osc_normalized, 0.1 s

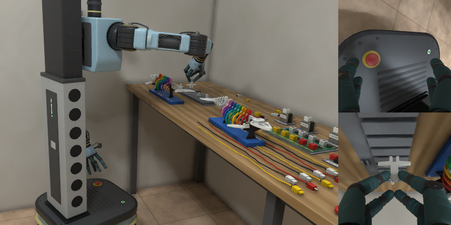R 580 -127 861, 19 54 -82, -94 34 0, 9, tips 18 -13 131, 19 12 130, -19 7 129, -19 -8 129. L 126 108 345, 19 -50 -85, -5 -87 50, 112, tips 19 66 131, 19 -66 131, -19 -66 131, -19 66 131. Base. Camera -764 -1355 1173, 67 69 -27, 73 -68 5

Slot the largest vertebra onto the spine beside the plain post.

[-0.122, -0.022, 0.044, 0.000, 0.000, 0.000, 1.00, 0.000, 0.000, 0.000, 0.000, 0.000, 0.000, 0.000, 0.000, 0.000, 0.000, 0.000, 0.000, 0.000, 0.000, 0.000, 0.000, 0.000, 0.000, -1.00, 0.000, 0.000, 0.000, 0.000, 0.000, 0.000, 0.000, 0.000, 0.000, 0.000, 0.000, 0.000, 0.000, 0.000, 0.000]
